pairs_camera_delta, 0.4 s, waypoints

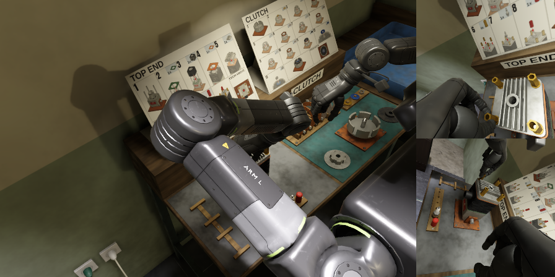R 354 -61 973, 10 68 72, -98 18 -3, 13, tips 15 27 124, 15 67 125, 6 43 74, -10 40 66, -22 40 59. L 113 60 906, 10 69 72, 96 12 -25, 1, tips 16 -35 124, 16 -58 125, 6 -44 71, -10 -40 63, -21 -39 56. Base. Camera 1787, -10 -69 -72

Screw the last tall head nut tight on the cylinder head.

R: position x=+0 y=+0 z=+0 grip=-1 thumb thumb_x=+0 thumb_y=+0 thumb_z=+0 index index_x=+0 index_y=+0 index_z=+0 middle middle_x=+0 middle_y=+0 middle_z=+0 ring ring_x=+0 ring_y=+0 ring_z=+0 little little_x=+0 little_y=+0 little_z=+0 | L: position x=+0 y=+0 z=+0 rotation rx=+5.4 ry=+37.5 rz=+39.6 grip=-1 thumb thumb_x=+1 thumb_y=-16 thumb_z=-6 index index_x=+3 index_y=+16 index_z=-6 middle middle_x=+0 middle_y=+0 middle_z=-4 ring ring_x=+0 ring_y=+0 ring_z=-4 little little_x=+0 little_y=+0 little_z=-3 | base forward=+0 left=+0 turn_left=+0.0
